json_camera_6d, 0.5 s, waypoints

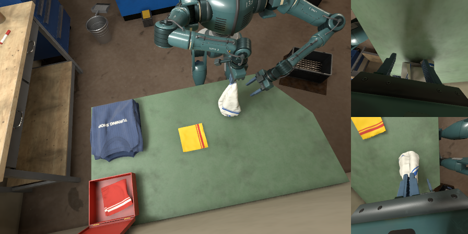R 275 -179 872, 10 39 92, -15 -90 40, 4. L 450 -167 1078, -52 42 75, 18 91 -39, 66. Base. Camera 1843, -8 -38 -92
{"right": {"position": [0.275, -0.179, 0.872], "rotation": [-0.984, 0.179, 0.026, -0.154, -0.903, 0.400], "gripper": 0.004}, "left": {"position": [0.450, -0.167, 1.078], "rotation": [0.838, 0.065, 0.542, 0.179, 0.905, -0.385], "gripper": 0.066}, "base": [0.000, 0.000, 0.000]}

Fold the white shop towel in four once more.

{"right": {"position": [0.275, -0.178, 0.872], "rotation": [-0.985, 0.170, 0.023, -0.147, -0.904, 0.402], "gripper": 0.006}, "left": {"position": [0.431, -0.156, 1.092], "rotation": [0.844, 0.055, 0.534, 0.186, 0.903, -0.388], "gripper": 0.056}, "base": [0.000, 0.000, 0.000]}
